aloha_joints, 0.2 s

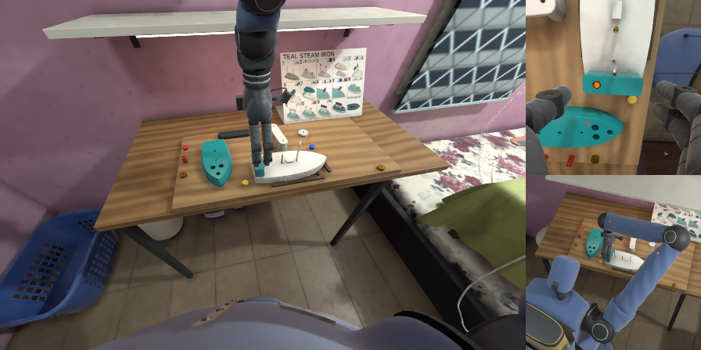R joints 137 18 -113 125 -58 31 4, 549 36 146, 1 1 -100, -97 -23 -2, 104, tips 0 -64 177, 15 62 178, -15 62 178. Torso joints 465. Base. Head 3 48. Camera 133 1 479, 67 3 -74, 5 -100 0
[2.391, 0.306, -1.971, 2.173, -1.005, 0.549, 0.072, 0.68, 0.000, -0.064, 0.177, 0.015, 0.062, 0.178, -0.015, 0.062, 0.178, 0.465, 0.000, 0.000, 0.000, 0.045, 0.837]

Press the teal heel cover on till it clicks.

[2.397, 0.358, -1.948, 2.175, -1.017, 0.574, 0.288, 0.69, 0.000, -0.064, 0.177, 0.015, 0.062, 0.178, -0.015, 0.062, 0.178, 0.465, 0.000, 0.000, 0.000, 0.045, 0.836]
